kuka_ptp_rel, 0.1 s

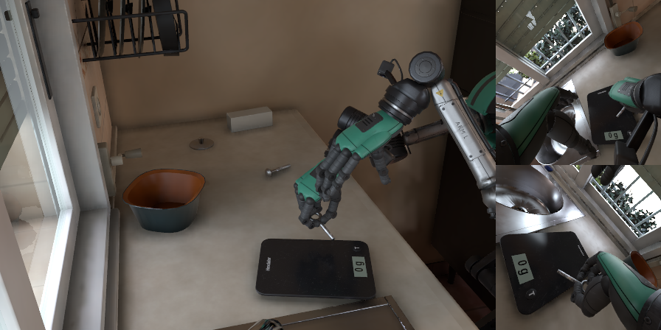R joints 78 18 -45 93 41 -94 31, 609 -29 956, -1 0 -100, 95 30 -1, 0, tips 18 37 106, 19 54 108, 7 45 63, -10 43 56, -22 42 51. L joints 97 17 -41 89 44 -114 44, 585 74 1112, 0 0 -100, -100 0 0, 96, tips 15 12 123, 21 -106 124, 4 -106 125, -13 -107 122, -28 -104 102. Torso joints 169. Camera 902 776 1557, -16 -87 -47, -98 21 -5

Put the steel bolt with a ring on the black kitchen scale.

R: PTP_REL {A1 -0.39, A2 -1.64, A3 -1.07, A4 -1.96, A5 -1.55, A6 1.41, A7 1.10}
R: GRIP(0.1)
L: PTP_REL {A1 0.05, A2 -0.09, A3 -0.06, A4 -0.05, A5 -0.03, A6 -0.02, A7 0.04}
